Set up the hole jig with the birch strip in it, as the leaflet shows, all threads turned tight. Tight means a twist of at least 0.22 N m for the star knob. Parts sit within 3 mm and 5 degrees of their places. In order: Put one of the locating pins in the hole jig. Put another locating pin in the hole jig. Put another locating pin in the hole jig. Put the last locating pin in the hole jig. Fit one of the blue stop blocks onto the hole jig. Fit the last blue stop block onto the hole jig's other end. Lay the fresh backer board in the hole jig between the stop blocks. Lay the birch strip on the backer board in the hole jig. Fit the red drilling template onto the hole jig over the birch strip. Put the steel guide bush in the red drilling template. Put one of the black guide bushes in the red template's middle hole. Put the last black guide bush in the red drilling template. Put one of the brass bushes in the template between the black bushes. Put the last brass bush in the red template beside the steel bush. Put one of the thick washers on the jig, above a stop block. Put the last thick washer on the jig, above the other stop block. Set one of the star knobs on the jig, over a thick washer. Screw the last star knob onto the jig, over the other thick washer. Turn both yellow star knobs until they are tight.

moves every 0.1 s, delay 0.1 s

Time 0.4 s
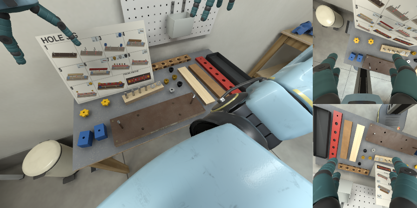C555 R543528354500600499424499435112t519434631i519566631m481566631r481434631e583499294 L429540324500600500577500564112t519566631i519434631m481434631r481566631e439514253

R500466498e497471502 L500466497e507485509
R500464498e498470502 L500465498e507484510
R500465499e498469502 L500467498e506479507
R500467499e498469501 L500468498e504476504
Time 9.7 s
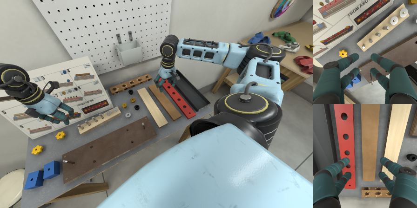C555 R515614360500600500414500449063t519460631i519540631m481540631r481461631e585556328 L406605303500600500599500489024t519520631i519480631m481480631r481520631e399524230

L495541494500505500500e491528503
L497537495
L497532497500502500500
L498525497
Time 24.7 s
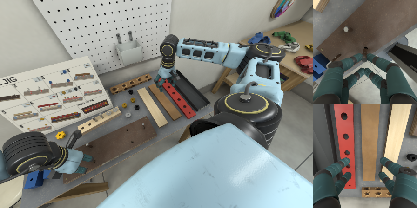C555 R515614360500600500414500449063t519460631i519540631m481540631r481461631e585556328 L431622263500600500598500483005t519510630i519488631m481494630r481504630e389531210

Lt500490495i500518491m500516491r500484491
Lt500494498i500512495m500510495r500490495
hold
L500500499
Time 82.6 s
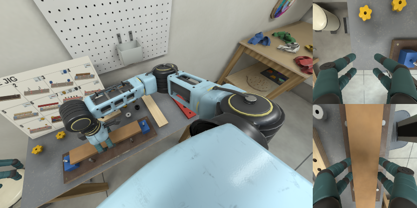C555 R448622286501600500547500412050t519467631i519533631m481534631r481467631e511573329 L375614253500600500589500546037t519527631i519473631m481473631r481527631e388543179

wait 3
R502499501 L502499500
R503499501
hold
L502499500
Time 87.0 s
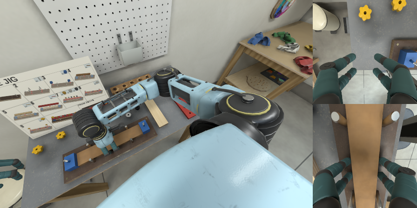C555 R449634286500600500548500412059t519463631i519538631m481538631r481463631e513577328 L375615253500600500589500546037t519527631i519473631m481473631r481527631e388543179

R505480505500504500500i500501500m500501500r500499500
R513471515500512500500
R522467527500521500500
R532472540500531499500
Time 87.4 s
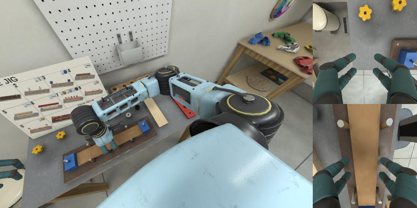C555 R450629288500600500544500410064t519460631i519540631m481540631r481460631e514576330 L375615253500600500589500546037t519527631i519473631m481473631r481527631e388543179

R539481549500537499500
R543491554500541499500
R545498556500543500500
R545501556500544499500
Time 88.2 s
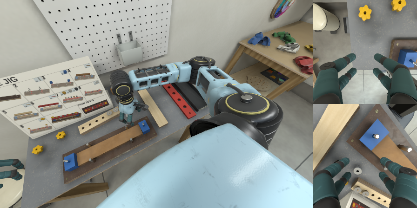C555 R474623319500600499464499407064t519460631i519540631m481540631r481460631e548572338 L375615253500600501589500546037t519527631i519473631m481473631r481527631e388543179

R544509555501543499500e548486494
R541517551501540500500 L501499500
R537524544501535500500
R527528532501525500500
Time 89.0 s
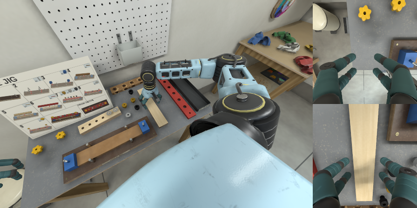C555 R494634344500600499413500452064t519460631i519540631m481540631r481460631e569568335 L375614253500600500589500546037t519527631i519473631m481473631r481527631e387543179

hold
hold
hold
hold
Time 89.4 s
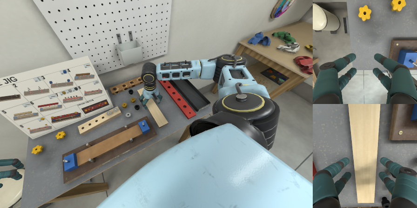C555 R494635345500600500412500452064t519460631i519540631m481540631r481460631e569568335 L375614253500600500589500546037t519527631i519473631m481473631r481527631e388543179

hold
R500499499
R499499499
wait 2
R500500499
hold
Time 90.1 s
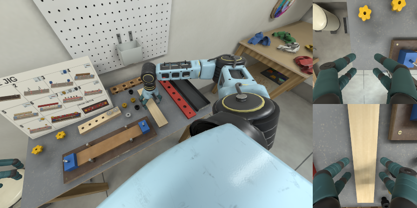C555 R494635345500600500412500452064t519460631i519540631m481540631r481460631e569568335 L375614253500600500589500546037t519527631i519473631m481473631r481527631e388543179

hold
R502505499
R502511499
R502515499
R501515500
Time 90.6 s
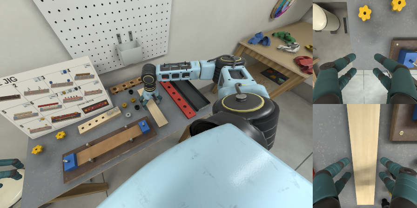C555 R494637344500600500412500452064t519460631i519540631m481540631r481460631e569568335 L375614253500600500589500546037t519527631i519473631m481473631r481527631e388543179

R501511500
hold
hold
hold
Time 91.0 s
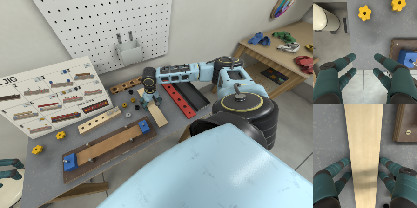C555 R494640344500600500412500452064t519460631i519540631m481540631r481460631e568570334 L375614253500600500589500546037t519527631i519473631m481473631r481527631e388543179

hold
Rt500505500i500495500m500495500r500505500
hold
Rt500505500i500495500m500495500r500505500
Rt500505500i500495500m500495500r500505500
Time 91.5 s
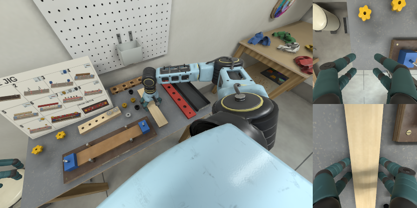C555 R494640344500600500412500452057t519464631i519537631m481537631r481464631e569570334 L375614253500600500589500546037t519527631i519473631m481473631r481527631e388543179

Rt500505500i500495500m500495500r500505500
Rt500499500i500499500m500500499r500501500
Rt500506499i500490498m500490498r500510498
Rt500513498i500479496m500479496r500520496
Rt500519496i500472492m500471493r500528492
hold
Ri500473493m500473493
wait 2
R500489499
R499477497500499500500
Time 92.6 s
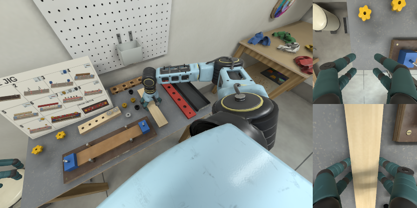C555 R494640344500600500412500452050t519467631i519533631m481533631r481467631e569570334 L375614253500600500589500546037t519527631i519473631m481473631r481527631e388543179

R495461492500495500500
R490450486500490500500
R482447476500482500500
R474450467500474500500
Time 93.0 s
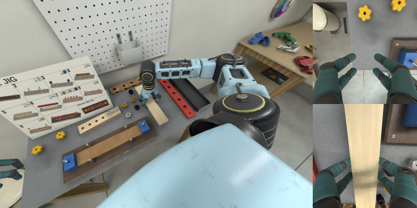C555 R492629342500600500415500447050t519467631i519533631m481533631r481467631e569568335 L375614253500600500589500546037t519527631i519473631m481473631r481527631e388543179

R468460457500468499500
R463470451500463499500e455501511
R460478447500460500500
R459483446499459500500
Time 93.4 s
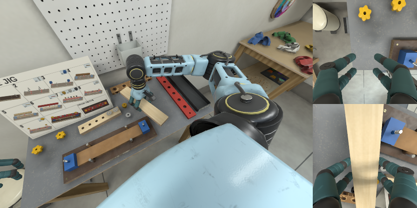C555 R482617329500600501438501422050t519467631i519533631m481533631r481467631e560567338 L375614253500600500589500546037t519527631i519473631m481473631r481527631e388543179

R459486445499458500500
R459487444499458500500
R459487444500458500500
R459489444500458501500
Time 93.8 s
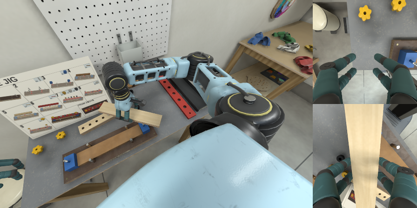C555 R469613312501600500478500402050t519467631i519533631m481533631r481467631e542568339 L375614253500600500589500546037t519527631i519473631m481473631r481527631e388543179

R459493445500458501500
R459500446499459501500
R463513450499463501500
R469526458499468501500
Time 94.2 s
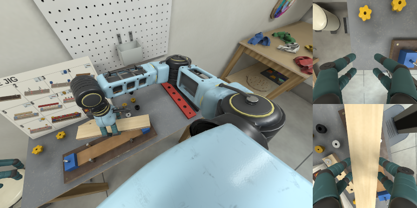C555 R456611296501600500524500403050t519467631i519533631m481533631r481467631e522569336 L375615253500600500589500546037t519527631i519473631m481473631r481527631e388543179

R480532471500478501500
R490531483500487501500
R497522493
R500512498
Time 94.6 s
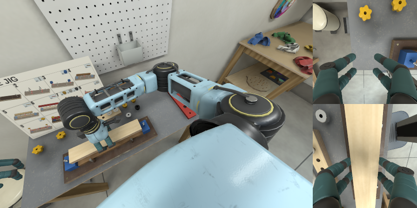C555 R449620286501600500546500411050t519467631i519533631m481533631r481467631e512572330 L375615253500600500589500546037t519527631i519473631m481473631r481527631e388543179

hold
hold
hold
hold
hold
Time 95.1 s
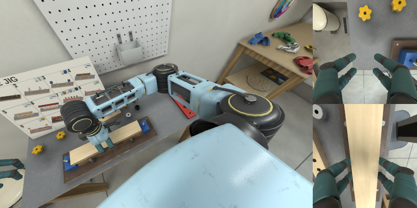C555 R448623286500600500547500412050t519467631i519533631m481533631r481467631e511573329 L375615253500600500589500546037t519527631i519473631m481473631r481527631e388543179

hold
hold
R502499501
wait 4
R501499499
R500501498499500500500
R500502498498500501500
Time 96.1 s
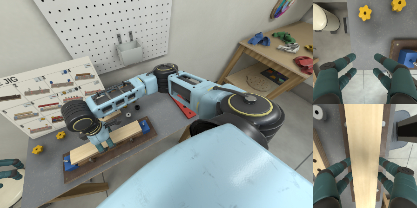C555 R449623286500600500547500412050t519467631i519533631m481533631r481467631e512573329 L375615253500600500589500546037t519527631i519473631m481473631r481527631e388543179

R501503499497500503500e505500503
R502504500498500504500
R503505501
R504506501499500502500
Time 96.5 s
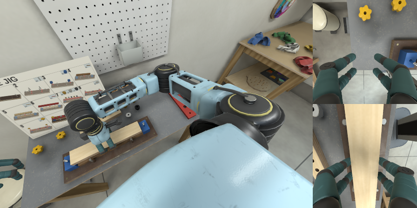C555 R448624286498600498547499412050t519467631i519533631m481533631r481467631e513573330 L375614253500600500589500546037t519527631i519473631m481473631r481527631e388543179

R504506501
R504505501500500500500
R502505500501500499500
R501506499501500498500
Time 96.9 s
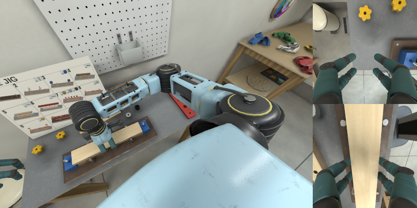C555 R449626286497600497547499412050t519467631i519533631m481533631r481467631e515574331 L375614253500600500589500546037t519527631i519473631m481473631r481527631e388543179

R501507499502500497500
R501506499
R501505500501500498500
R501504499
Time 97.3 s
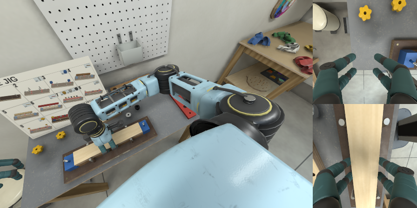C555 R449628286500600499547499412050t519467631i519533631m481533631r481467631e513575330 L375614253500600500589500546037t519527631i519473631m481473631r481527631e388543179

R501504499
R501503499
hold
hold
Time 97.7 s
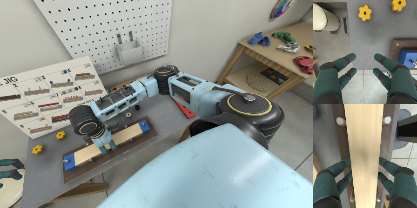C555 R449630286501600499547499412050t519467631i519533631m481533631r481467631e513575329 L375614253500600500589500546037t519527631i519473631m481473631r481527631e388543179

hold
Rt500509499i500486498m500486498r500514498
Rt500500501i500501500m500501500r500500501
R501499500t500498500i500502500m500502500r500498500
R501498500t500497500i500503500m500503500r500497500
hold
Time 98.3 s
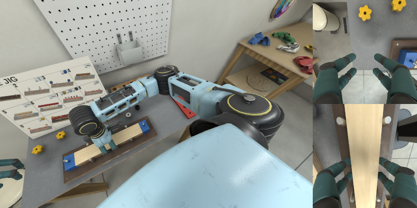C555 R449630286500600499547499412054t519466631i519535631m481536631r481466631e513575329 L375614253500600500589500546037t519527631i519473631m481473631r481527631e388543179

R501496500
R502489501t500499500r500498500
R504479503500502500500t500499500
R512468511500506500500
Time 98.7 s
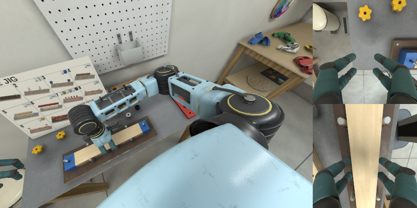C555 R449629286500600499547499412057t519464631i519537631m481537631r481464631e512575329 L375614253500600500589500546037t519527631i519473631m481473631r481527631e388543179

R521461520500511500500
R533465531500517500500
R542474541500522500500
R549485547500526499500
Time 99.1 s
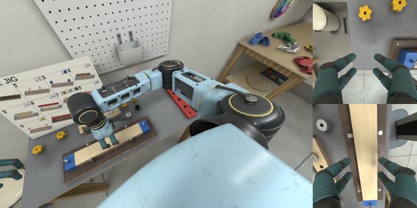C555 R454618291500600499538499408058t519463631i519537631m481537631r481463631e518571333 L375614253500600501589500546037t519527631i519473631m481473631r481527631e388543179

R552494550500528499500
R553500551500528499500
R554503552501529499500
R554503552501529499500
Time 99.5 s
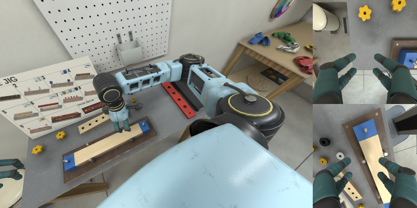C555 R468615306499600499511499401058t519463631i519537631m481537631r481463631e538569339 L375614253500600500589500546037t519527631i519473631m481473631r481527631e388543179

R554504552501529499500
R554503552500529499500
R553504551500528499500
R553503551501528499500
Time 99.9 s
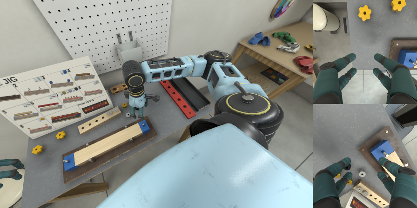C555 R484616322499600499480499402058t519463631i519537631m481537631r481463631e560566338 L375614253500600500589500546037t519527631i519473631m481473631r481527631e388543179

R553504551501528499500
R553503551501529499500
R553503551501529499500
R553503551501529499500
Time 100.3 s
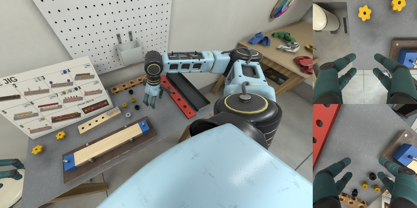C555 R501618338499600499451499413058t519463631i519537631m481537631r481463631e577560332 L375614253500600500589500546037t519527631i519473631m481473631r481527631e388543179

R552505551501528499500
R552509550501528500500
R550514549501527500500
R545525543501524499500
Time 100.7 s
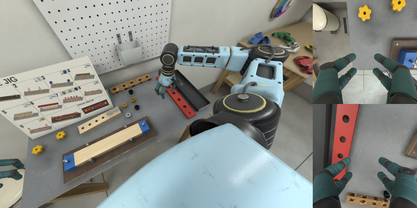C555 R517619354500600499427499432058t519463631i519537631m481537631r481463631e587555326 L375614253500600500589500546037t519527631i519473631m481473631r481527631e387543179

R537533535501520499500
R525536523501513499500
R515532513
R506522505501503500500
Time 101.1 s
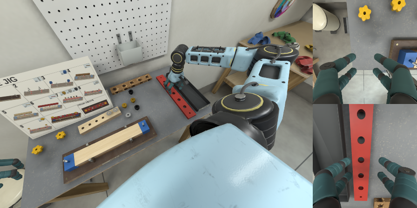C555 R529628367500600499413500451058t519463631i519537631m481537631r481463631e590554324 L375614253500600500589500546037t519527631i519473631m481473631r481527631e387543179

hold
hold
hold
hold
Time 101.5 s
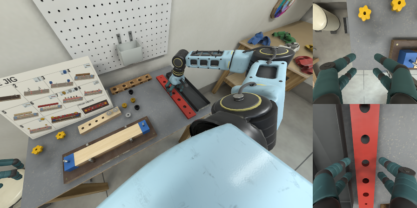C555 R531634368500600500412500453058t519463631i519537631m481537631r481463631e589555324 L375614253500600500589500546037t519527631i519473631m481473631r481527631e387543179

hold
hold
R500499498
R499499498
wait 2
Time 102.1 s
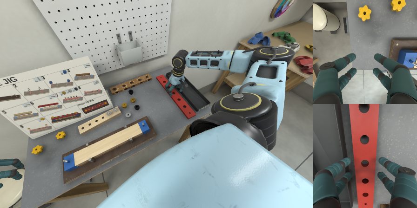C555 R530634368500600500412500453058t519463631i519537631m481537631r481463631e589555324 L375614253500600500589500546037t519527631i519473631m481473631r481527631e387543179

hold
hold
R501506499
R501514499
R501519499
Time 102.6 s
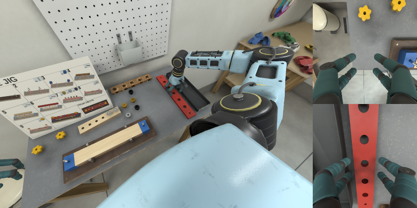C555 R530634368500600500412500453058t519463631i519537631m481537631r481463631e589556324 L375614253500600500589500546037t519527631i519473631m481473631r481527631e387543179

R501520499
R501514500
hold
hold
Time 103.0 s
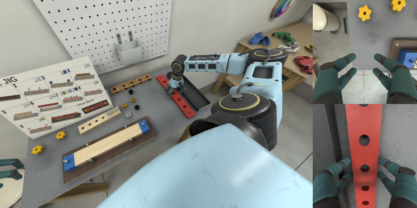C555 R530640368500600500412500453058t519463631i519537631m481537631r481463631e588557325 L375614253500600500589500546037t519527631i519473631m481473631r481527631e387543179

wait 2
Rt500505500i500495500m500495500r500505500
hold
Rt500505500i500495500m500495500r500505500
Rt500501500i500499500m500499500r500501500
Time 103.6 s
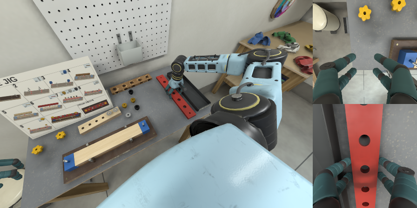C555 R530641368500600500412500453053t519466631i519535631m481535631r481465631e588558325 L375614253500600500589500546037t519527631i519473631m481473631r481527631e387543179

Rt500507499i500489498m500489498r500511498
Rt500514497i500478495m500478495r500521495
Rt500519495i500471492m500471492r500528492
Rt500518496m500472493r500527493
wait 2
R500490498
R499479498
R496462495500498500500
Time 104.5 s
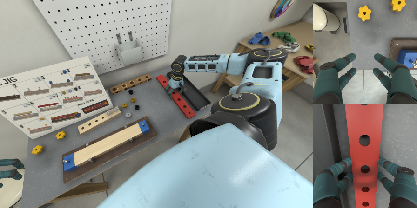C555 R530640368500600500412500453050t519467630i519534631m481534631r481468631e588557325 L375614253500600500589500546037t519527631i519473631m481473631r481527631e387543179

R492451491500495500500
R483449482500490500500
R473455472500485500500
R464468463500480500500
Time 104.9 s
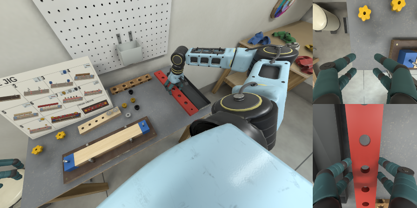C555 R527626365500600500415500448050t519467630i519534631m481534631r481468631e590554324 L375614253500600500589500546037t519527631i519473631m481473631r481527631e387543179

R458479457500477500500
R454487453499475500500e480509516
R453490452499474500500
R452491451499474500500
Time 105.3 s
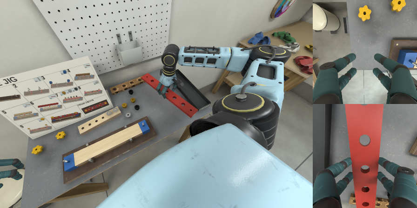C555 R514620352500600500430500429050t519467630i519534631m481534631r481468631e587556326 L375614253500600500589500546037t519527631i519473631m481473631r481527631e387543179

R453491451500474500500
R453491451500474500500
R453491451500474500500
R453491452500474501500
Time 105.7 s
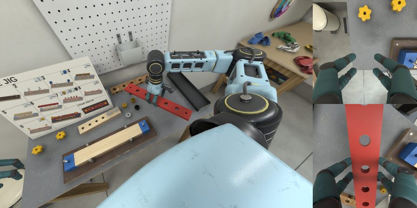C555 R499618337501600500452501412050t519467630i519534631m481534631r481468631e577560332 L375614253500600500589500546037t519527631i519473631m481473631r481527631e388543179

R453492451499474501500e447514517
R454492452499474501500
R454492452499474500500
R454491452500474500500
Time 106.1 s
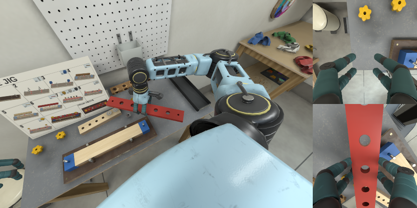C555 R485615322501600500479500402050t519467630i519534631m481534631r481468631e562565338 L375614253500600500589500546037t519527631i519473631m481473631r481527631e388543179

R453491451500474501500
R454491451500474501500
R454491452500474501500
R454491452500474501500
